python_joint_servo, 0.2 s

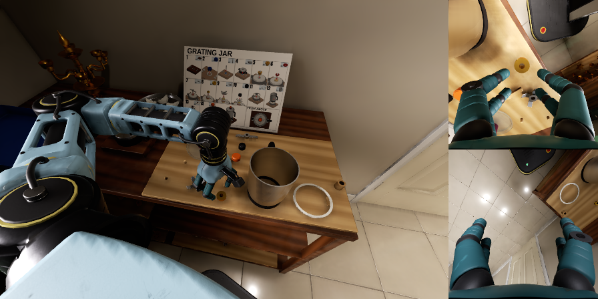R joints 155 60 -116 101 -53 115 161, 365 -299 380, 0 0 -100, 48 88 0, 112, tips 19 -66 131, 19 66 131, -19 66 131, -19 -66 131. L joints 74 68 -80 139 -97 91 -123, 325 205 69, -1 0 -100, -97 23 1, 42, tips 19 29 131, 19 -29 131, -19 -29 131, -19 29 131. Torso joints 610. Base. Head 33 49. Camera 118 42 527, 55 36 -75, 54 -84 0
right.servo_j([2.706, 1.051, -2.023, 1.766, -0.931, 2.008, 2.805])
right.gripper.move(0.112)
right.move_thumb(0.019, -0.066, 0.131)
right.move_index(0.019, 0.066, 0.131)
right.move_middle(-0.019, 0.066, 0.131)
right.move_ring(-0.019, -0.066, 0.131)
left.servo_j([1.287, 1.194, -1.394, 2.426, -1.701, 1.593, -2.150])
left.gripper.move(0.042)
left.move_thumb(0.019, 0.029, 0.131)
left.move_index(0.019, -0.029, 0.131)
left.move_middle(-0.019, -0.029, 0.131)
left.move_ring(-0.019, 0.029, 0.131)
torso.move(0.610)
base.move(0.000, 0.000, 0.000)
head.move(0.573, 0.851)

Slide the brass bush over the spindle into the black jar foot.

left.servo_j([1.280, 1.194, -1.400, 2.426, -1.714, 1.585, -2.150])
